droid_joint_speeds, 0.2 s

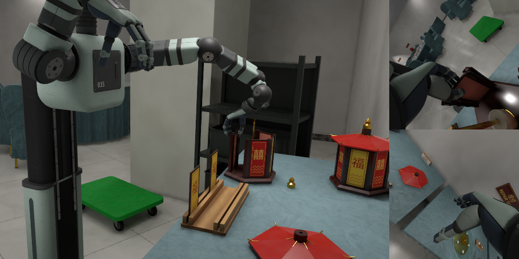R joints 157 -14 -68 113 -65 -22 -8, 428 -365 460, 0 0 -100, 100 0 0, 81, tips 13 -10 103, 18 89 104, 3 90 105, -11 90 102. L joints 103 10 -38 57 -67 -77 -154, 443 403 165, -5 1 -100, 99 -11 -5, 19, tips 12 -23 104, 18 -55 105, 3 -55 105, -10 -55 102. Torso joints 836. Base. Camera 783 -920 487, -35 91 -22, 93 37 4

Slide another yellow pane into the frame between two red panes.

[0.00, 0.00, 0.00, 0.00, 0.00, 0.00, 0.00, 0.00, 0.000, 0.000, 0.000, 0.000, 0.000, 0.000, 0.000, 0.000, 0.000, 0.000, 0.000, 0.000, 0.07, -0.05, -0.02, 0.08, -0.04, 0.00, 0.03, 0.76, 0.000, 0.000, 0.000, 0.000, 0.000, 0.000, 0.000, 0.000, 0.000, 0.000, 0.000, 0.000, 0.001, 0.000, 0.000, 0.00]
